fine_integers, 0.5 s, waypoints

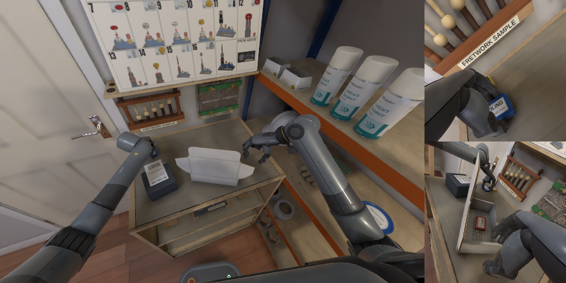R 482 -224 156, -12 14 -98, 65 76 3, 44, tips 17 16 123, 26 77 124, 6 77 124, -13 40 67. L 674 253 26, 0 -5 -100, -99 -15 0, 44, tips 17 -15 124, 26 -75 125, 6 -76 124, -13 -40 67. Base. Head -7 47. Camera 129 -10 654, 68 -8 -73, -12 -99 0
48218,-22359,15631,-10377,-27922,-1371,4427,1663,1614,12335,2627,7677,12436,560,7705,12449,-1306,3977,6675,67421,25271,2552,23546,-20277,515,4434,1670,-1483,12350,2613,-7541,12486,560,-7592,12430,-1309,-4009,6688,0,0,0,-1212,8193

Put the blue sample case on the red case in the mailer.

48222,-22357,15642,-10377,-27924,-1368,4444,1671,1600,12335,2580,7699,12437,560,7684,12414,-1307,3977,6665,67390,25260,2513,23522,-20255,488,2534,1905,-4459,11662,2508,-5938,12179,560,-6261,12039,-1312,-4014,6245,2,0,1,-1212,8193
